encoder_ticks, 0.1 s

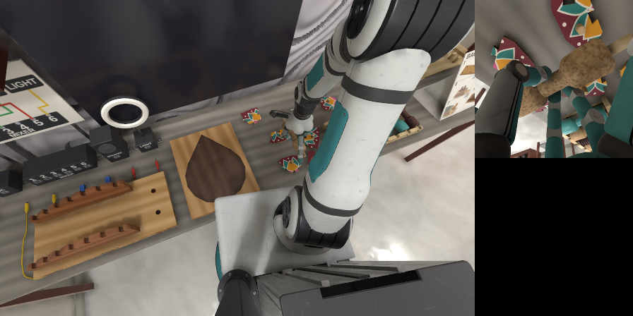R joints 17 21 133 -9 24 69, 420 -124 103, 1 -7 -100, 20 -98 7, 20, tips 0 -18 147, 115 -37 127, 9 15 152, -10 15 152, -112 -36 129. Torso joints 679. Base. Camera 3 176 844, 43 -7 -90, -16 -99 0
2240,2287,3565,1951,2324,2835,20,0,-18,147,115,-37,127,9,15,152,-10,15,152,-112,-36,129,679,0,0,2048

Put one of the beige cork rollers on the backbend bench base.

2153,2272,3597,1970,2313,2905,6,0,-9,141,115,-37,127,6,4,148,-7,5,148,-112,-37,129,679,0,0,2048
